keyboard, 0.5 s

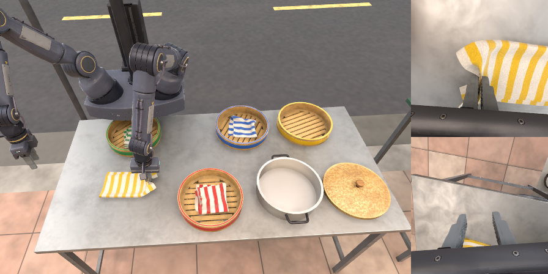R -686 853 623, 2 99 -14, -31 14 94, 40. L -270 1002 635, -5 100 -1, -100 -5 -5, 4. Base. Camera 1796, -2 76 65, 100 2 0

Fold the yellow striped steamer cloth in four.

L> a9 r10 l1 x4
